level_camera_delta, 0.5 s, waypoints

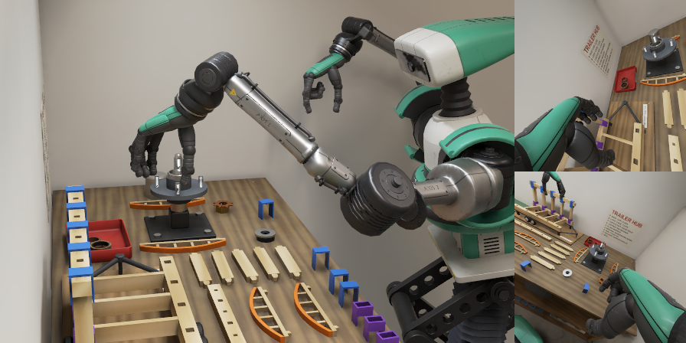R 168 416 1801, 6 97 -25, -97 -1 -25, 36, tips 15 11 125, 15 82 126, 7 44 74, -10 40 66, -22 39 59. L -148 411 1246, -6 100 -5, 82 2 -58, 63, tips 15 -8 124, 21 -86 125, 4 -87 125, -13 -88 122, -27 -84 111. Base. Camera 1541, 1 31 95, 100 -2 0

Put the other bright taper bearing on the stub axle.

R501499499499500500501t500500500i500500500m500500500r500500500l500500499 L568565418501521497482t501484499i500510500m500507500r500505500l500500499 B500500500
